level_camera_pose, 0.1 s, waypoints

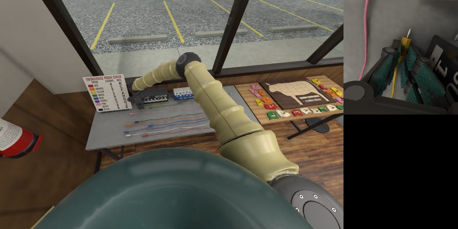R -276 809 647, 0 100 0, -13 0 99, 12. Base. Head -6 55. Camera 826, 0 82 57, 100 0 0
R431702412500600500487500599012 B500500500 E500500

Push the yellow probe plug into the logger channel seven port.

R435691409500600500505500600000 E499500
